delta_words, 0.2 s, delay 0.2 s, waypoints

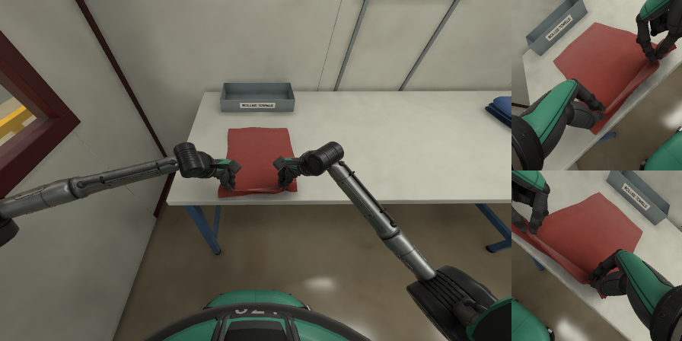R 94 500 351, -13 98 -17, -25 13 96, 0, tips 14 43 124, 23 52 126, 5 57 124, -10 43 56, -22 42 51. L -85 500 346, 13 98 -15, -26 -11 -96, 0, tips 15 -36 125, 24 -46 124, 6 -49 126, -10 -43 56, -22 -42 51. Base. Head 0 46. Camera 1339, 0 77 64, 100 0 0

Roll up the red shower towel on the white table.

R down 13 away 11 tipnear 4t508542473i494477488m500481490r500500500l501499501 L down 14 away 10 tipnear 5t507456473i492519490m497523485r500501501l500500500 B500500500 E503500
